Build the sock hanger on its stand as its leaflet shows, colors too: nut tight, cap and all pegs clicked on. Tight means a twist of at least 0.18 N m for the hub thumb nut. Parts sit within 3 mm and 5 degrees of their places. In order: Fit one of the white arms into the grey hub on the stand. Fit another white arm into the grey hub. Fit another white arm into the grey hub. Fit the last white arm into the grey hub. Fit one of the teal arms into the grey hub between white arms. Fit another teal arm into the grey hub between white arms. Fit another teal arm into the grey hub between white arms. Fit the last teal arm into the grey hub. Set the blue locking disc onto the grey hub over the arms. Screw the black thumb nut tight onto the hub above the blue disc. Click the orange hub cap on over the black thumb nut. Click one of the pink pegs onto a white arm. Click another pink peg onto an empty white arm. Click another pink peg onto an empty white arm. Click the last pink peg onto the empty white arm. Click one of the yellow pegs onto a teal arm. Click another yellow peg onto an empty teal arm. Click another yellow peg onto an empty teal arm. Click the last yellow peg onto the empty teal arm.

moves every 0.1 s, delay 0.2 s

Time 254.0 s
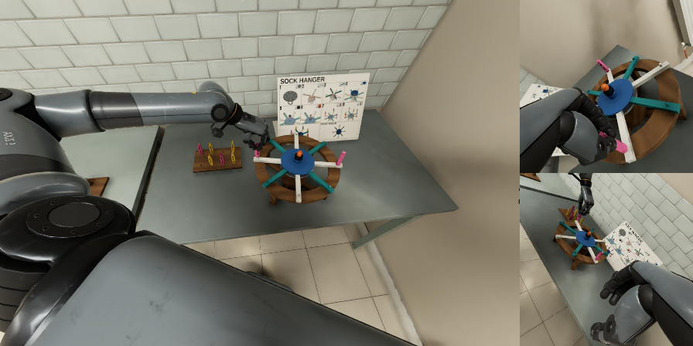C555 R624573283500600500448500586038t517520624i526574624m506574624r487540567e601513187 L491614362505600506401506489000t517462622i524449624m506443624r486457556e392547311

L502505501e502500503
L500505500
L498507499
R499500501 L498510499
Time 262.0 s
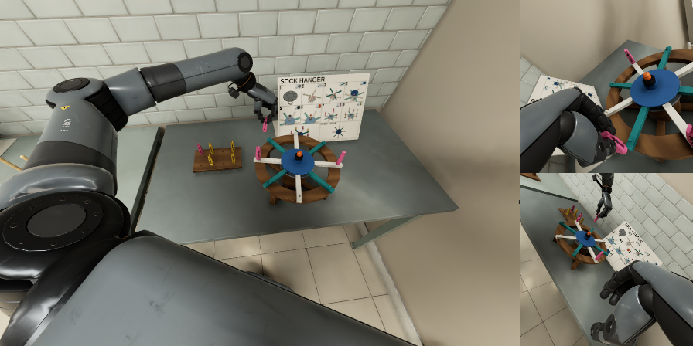C555 R624573283500600500448500586038t517520624i526574624m506574624r487540567e601513187 L502606390501600499401501490002t515465623i524444625m506447623r486457556e416552328

L549509512501499498500
L537512509
L523514506
L510510503
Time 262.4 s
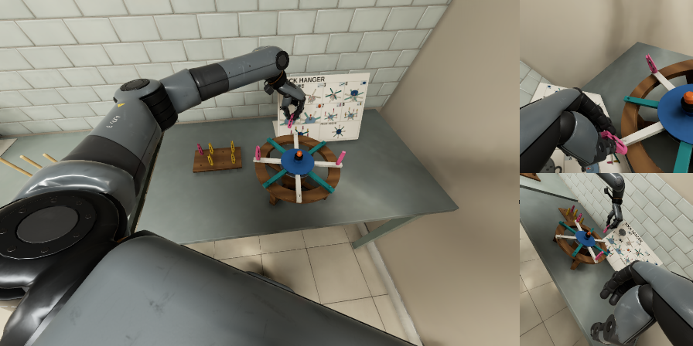C555 R624573283500600500448500586038t517520624i526574624m506574624r487540567e600513186 L527607396503600499401503489001t516464623i524444625m506448623r486457556e438555334

Lt506480492m500503498
Lt506484495i499515494m500501500
hold
L499501500500500499500m500501500
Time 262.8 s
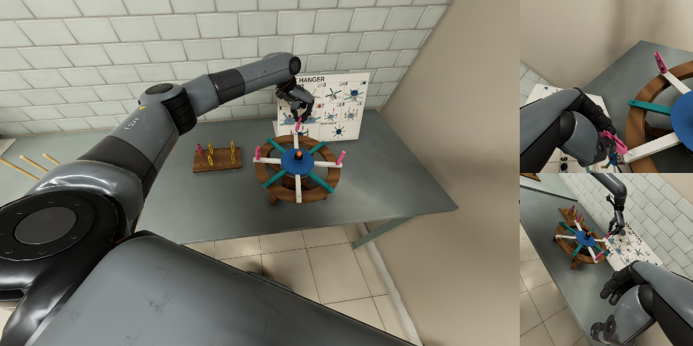C555 R624573283500600500448500586038t517520624i526574624m506574624r487540567e600513186 L533611397504600500401504489001t516464623i524444625m506448623r486457556e446557334

L496505499498500497500e495501500
L493509498496500495500
L495509500497500496500
L499507501
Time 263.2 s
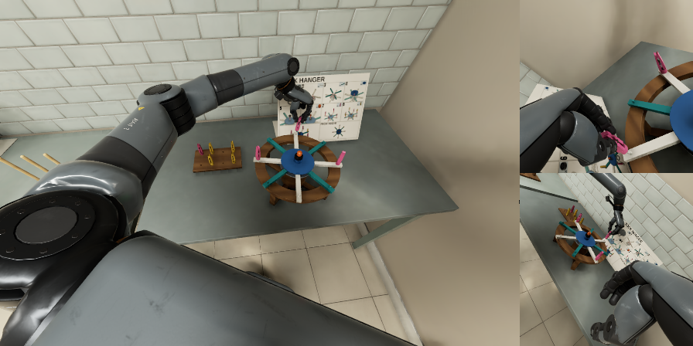C555 R624573283500600500448500586038t517520624i526574624m506574624r487540567e600513187 L533612397506600499401506489002t516465623i524444625m506448624r486457556e444558334

L502505501
L502505501
R501500499 L502505501i499516493m500500499
R500500499 L501506500t505482493i499517492m500501499
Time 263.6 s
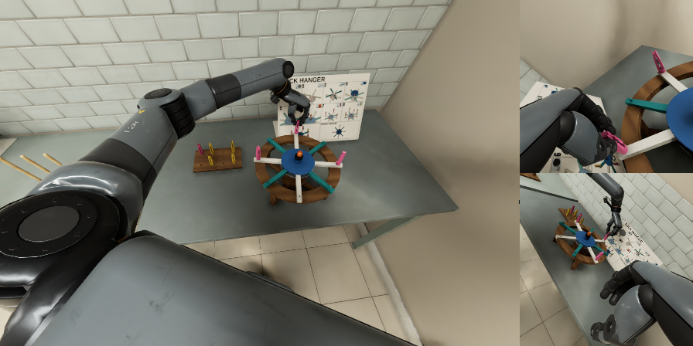C555 R624573283500600500448500586038t517520624i526574624m506574624r487540567e601513186 L532615397510599496401509489002t516465623i524444625m506448624r486457556e445560333

L499508500t505484494i499516493
R499500501 L498511500t506482493i499518492
L497514500t506479492i498519492m500503499
L497517500t506477491i498521491m500504499
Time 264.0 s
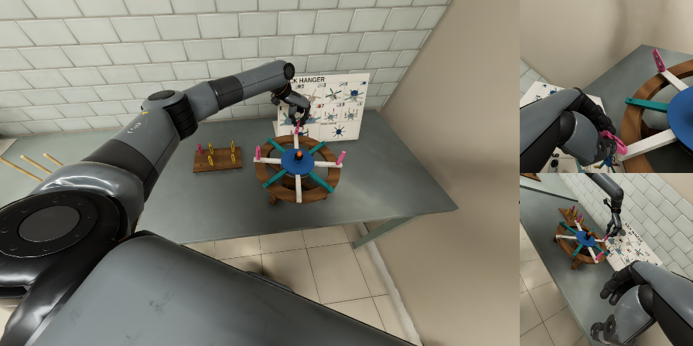C555 R624573283500600500448500586038t517520624i526574624m506574624r487540567e600513187 L533617398510599497401509489002t516464623i524443625m506447623r486457556e446561334

L497516500499500501500m500503499
L498512501
L498507501t506478491
L498501501t503477490i499516493m500508495
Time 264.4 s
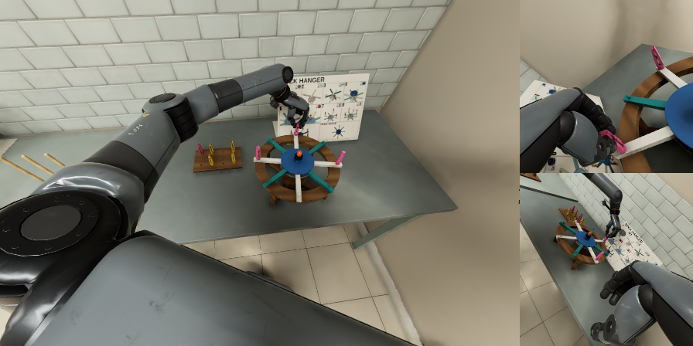C554 R624573283500600500448500586038t517520624i526574624m506574624r487540567e601513187 L532619398510599497401510489001t516463623i524443625m506448623r486457556e446562334

L499498501
L499495500
Lt504481492i499515494m500506496
Lt504484494i499514495m500505497
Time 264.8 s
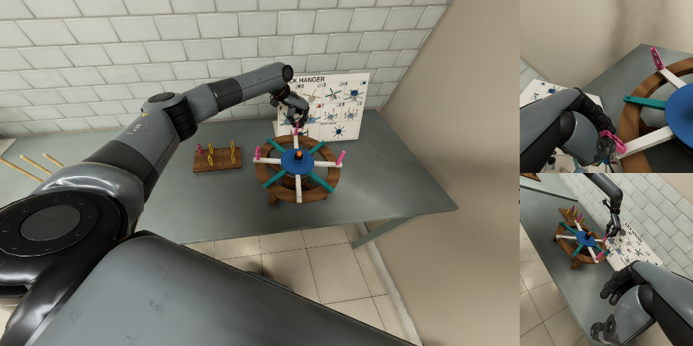C555 R624574283500600500448500586038t517520624i526574624m506574624r487540567e600513186 L532618397509599496401509489001t516463622i524443625m506448623r486457556e445561333

Lt504482493i499515494m500506496
R500500500 L500498500t504479492i499517494m500507496
Lt504478491i499517493
L500501501499500500500t504477491i498518493m500508496
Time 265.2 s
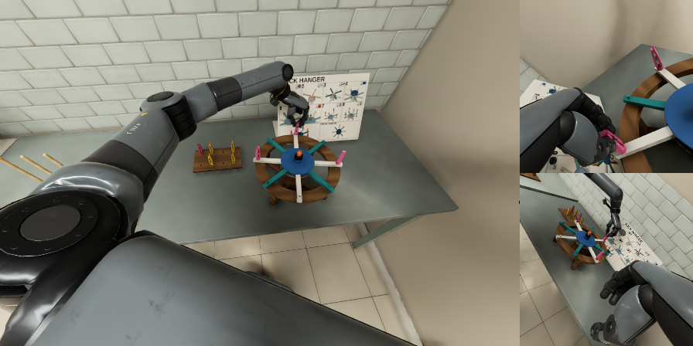C555 R624573283500600500448500586038t517520624i526574624m506574624r487540567e600513186 L532617397509599496401509489001t516463622i524442625m506448623r486457556e445561333

L500503501498500500500t503482494i499514495m500506497
L500502500t501494498i500505499m500502499
Lt500501500i500499500m500499500
Lt500501500i500499500m500498500
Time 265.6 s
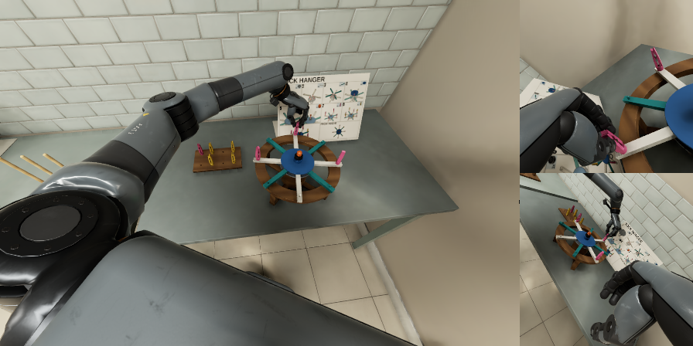C555 R624573283500600500448500586038t517520624i526574624m506574624r487540567e600513186 L532618398509599494401509488001t516463623i524442626m506448623r486457556e446561333

Lt500502500i500498500m500498500
Lt500502500m500497500
R500500499 Lt500506500i501494499m500492500r500501502
Lt501507500i501491498m500487500r500501505
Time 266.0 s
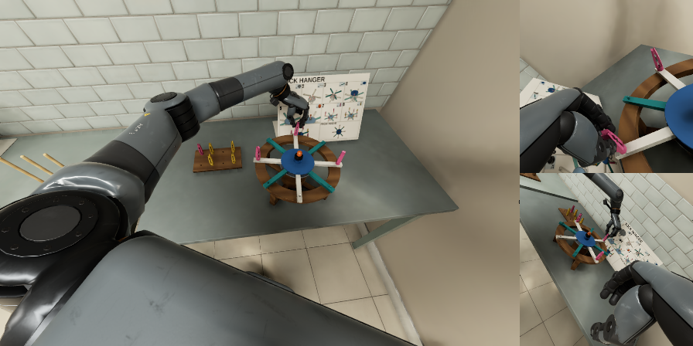C555 R624573283500600500448500586038t517520624i526574624m506574624r487540567e600513186 L532618398509599494401509488006t516465623i525439626m506446623r486457556e446561333

R500500500 Li501494499m500490501r500501505
Li500498499m500495501r500501505
L500498500t501500501i500503500m500500501r500502506
L500490500t501496500i500502500r500501504
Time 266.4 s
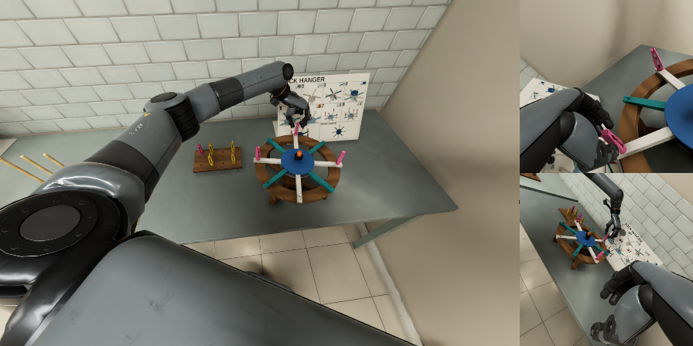C555 R624574283500600500448500586038t517520624i526574624m506574624r487540567e600513186 L532618398509599494401509488022t516472623i525432625m506434624r487458561e446562333

L497480500500500501500t500499500r500500503
L484474499i500501500r500500501e482485502
L469474498500500501500
L454480497500500501500
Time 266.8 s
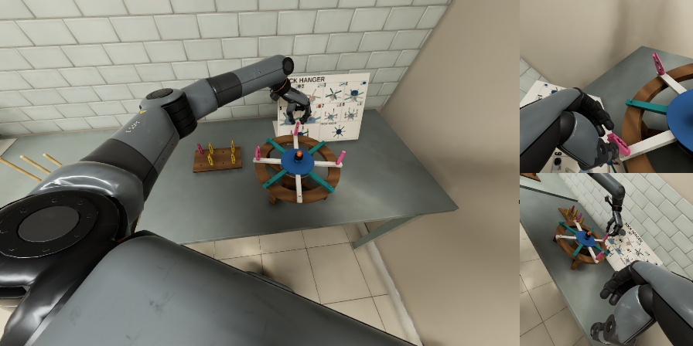C555 R624574283500600500448500586038t517520624i526574624m506574624r487540567e600513186 L531612397508599494401508488019t517470623i525434625m506434624r487459566e445560333

R498499500 L443488496500500502500
L438494497501500502500
L438497497501500502500e455492485
L437501496500500502500e459492483
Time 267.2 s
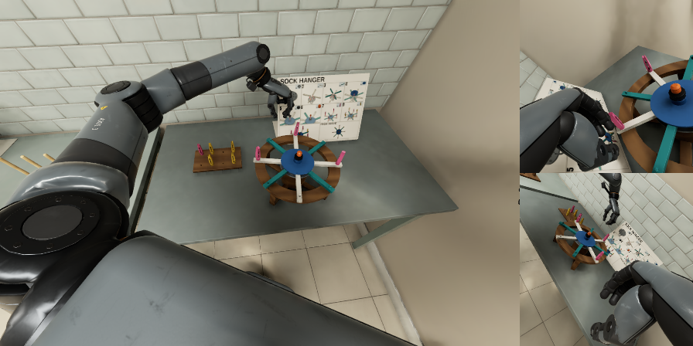C555 R624574283500600500448500586038t517520624i526574624m506574624r487540567e601513187 L510605396506600496401506488020t517471623i525435625m506435624r487460567e428555332

L438503496500501502500e464493482
L439506497500501502500e468494481
L439508497500500502500e471494481
L438511497500500502500e474495481
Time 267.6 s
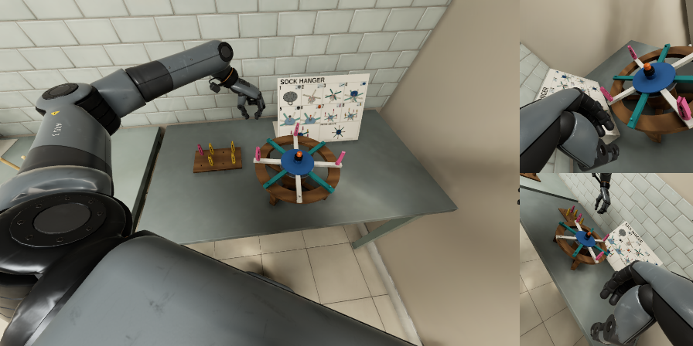C555 R624574283500600500448500586038t517520624i526574624m506574624r487540567e601513187 L482606395504600497401503489020t517471623i525435625m506435624r487460567e409552324

L438514496500500503500e476495481
L440516497e481495484
L442520497501500502500
L444526498501500502500
